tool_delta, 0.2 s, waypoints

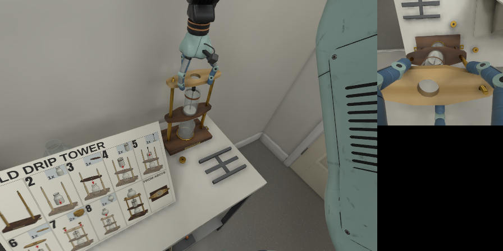R 54 336 531, 4 100 0, -100 4 4, 93, tips 0 -59 147, 45 29 147, -45 26 147. Base. Camera 657, 9 72 68, 99 -13 0

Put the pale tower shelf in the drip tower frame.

R500499499500500500485t500502500i499497500m507497500 B500500500
